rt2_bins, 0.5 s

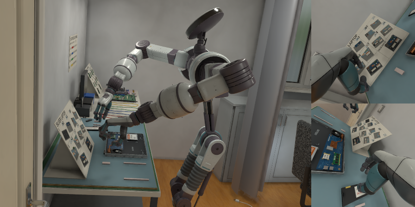R 619 -111 107, 15 2 -99, 49 87 9, 45, tips 21 25 153, 34 91 155, 9 91 154. L 560 455 167, 37 17 -91, -90 33 -30, 16, tips 24 -32 133, 26 -84 135, 9 -54 93. Base. Camera 535 1868 751, -13 -96 -25, -99 10 11

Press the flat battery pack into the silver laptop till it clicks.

0 142 124 127 124 131 155 159 128 128 128 128 128 128 128 128 128 128 128 128 128 128 128 218 128 128 128 128 128 128 128 128 128 128 128 128
